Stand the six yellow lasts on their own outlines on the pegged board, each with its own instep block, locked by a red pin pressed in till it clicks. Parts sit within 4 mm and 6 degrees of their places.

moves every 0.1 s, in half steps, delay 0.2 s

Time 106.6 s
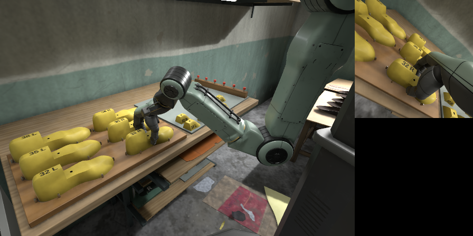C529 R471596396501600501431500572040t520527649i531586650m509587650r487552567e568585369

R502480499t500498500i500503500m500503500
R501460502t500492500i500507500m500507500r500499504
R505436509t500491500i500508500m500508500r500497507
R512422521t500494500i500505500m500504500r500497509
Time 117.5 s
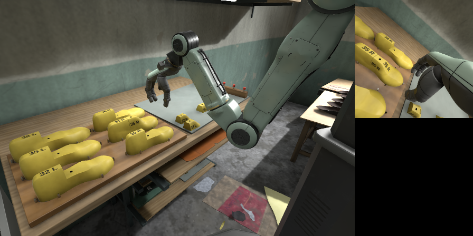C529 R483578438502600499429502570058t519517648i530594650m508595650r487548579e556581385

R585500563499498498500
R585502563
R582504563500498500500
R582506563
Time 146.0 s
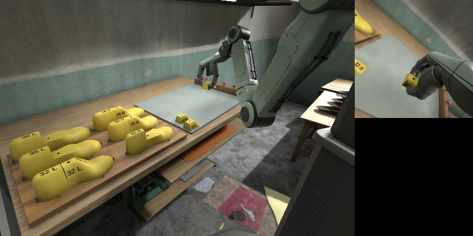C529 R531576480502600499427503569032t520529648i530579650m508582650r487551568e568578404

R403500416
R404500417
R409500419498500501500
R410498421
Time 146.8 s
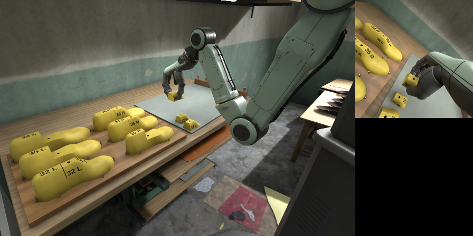C529 R489576443502600498428503569032t520529648i530579650m508582650r487551568e556581388

R404500417500502500500
R404498417t501524493
R403498416
R404498417
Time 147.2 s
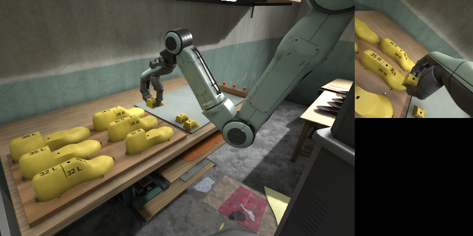C529 R468576425503600498429503570032t520529648i530579650m508582650r487551568e545579383

R404500417
R404500417
R406498416
R406498416500502503500
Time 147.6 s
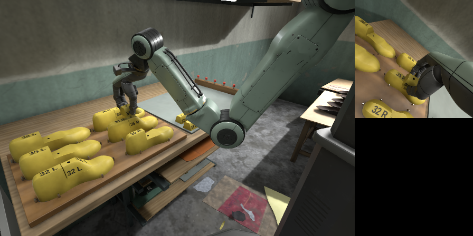C529 R447576407503600498429503570032t519529648i530579650m508582650r487551568e533575377

R404500417
R404500417
R406500419
R406502419
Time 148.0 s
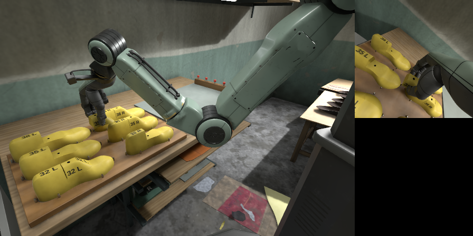C529 R426576388503600499430503571032t519529648i530579650m508582650r487551568e519567369

R422518434
R444538455
R473544478
R492540493
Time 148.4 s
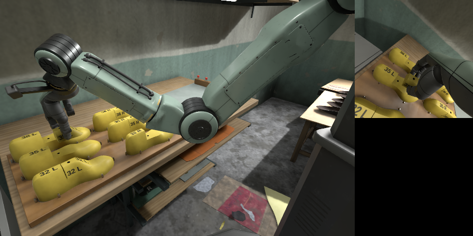C529 R409580373503600499430503571032t519529648i530579650m508582650r487551568e509559362

R500528503
R501516504
R501506504498502501500
Rt502523494m500487495
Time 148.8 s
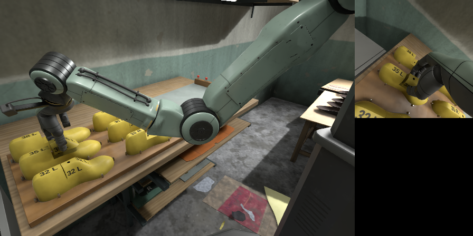C529 R407587372502600498430503571032t519529648i530579650m508582650r487551568e510560362

hold
R500498500
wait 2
R498504497
R495510497
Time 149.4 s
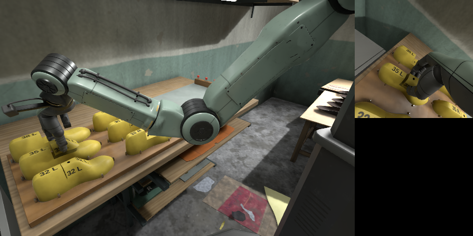C529 R407587372502600498430503572032t519529648i530579650m509582650r487551568e510560362

R496514498
R499514498
R499510498
hold
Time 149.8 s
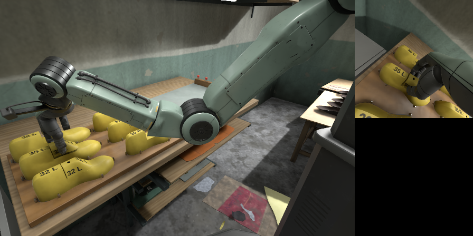C529 R407589372502600498430503572032t519529648i530579650m509582650r487551568e510560362

hold
Rt501518496i499491498m499490497
R500500500t500506499i500497499m500497499
Rt500499500i500501500m500501500
hold
Ri500501500m500501500
R500496500t500500499i500501500m500501500
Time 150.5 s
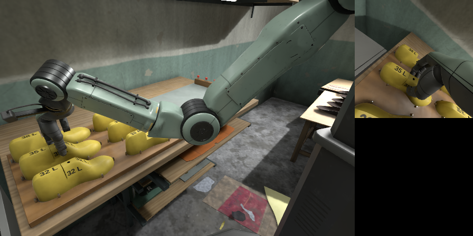C529 R406590372502600498430503572036t519527649i531580650m509583650r487551568e510560362

R500480500t500498500i500503500m500503500
R505460503t500495500i500508500m500506500r500499503
R522448515t500496500i500507500m500504500r500499506
R543448532t501498500r500499506
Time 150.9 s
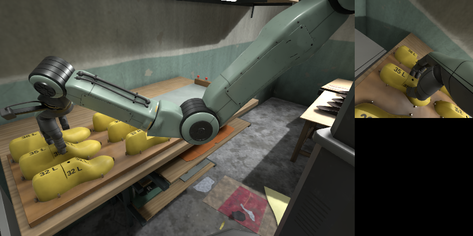C529 R407585372502600498430503572041t519525648i531584650m509587650r487551568e510560362

R564464549r500499507
R578484561r500499506
R588498566499498498500t500501500r500499504
R588502566r500499502
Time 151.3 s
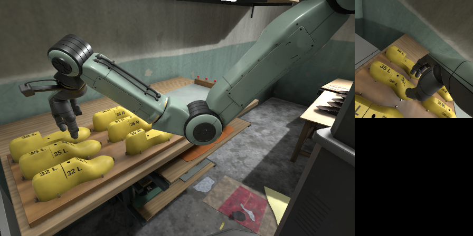C529 R419577381501600498430502572047t520523648i531588650m509589650r487549577e516565366

R586502564500498497500
R586502564
R586502564
R586502567502498499500
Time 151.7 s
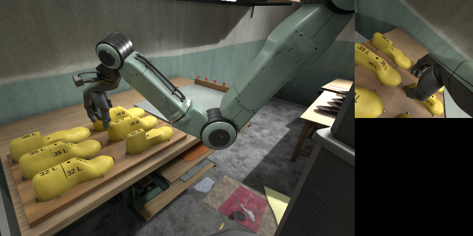C529 R438577396501600497429503570046t520524648i531589650m509589650r487548579e529573373

R588502566
R588500566
R586500564500500497500
R583502564500498497500
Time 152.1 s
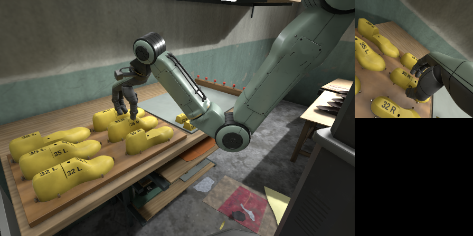C529 R457577410501600498428502570046t520524648i531589650m509589650r487548579e542579377

R585502566
R586500564
R586502564
R583504564502498499500
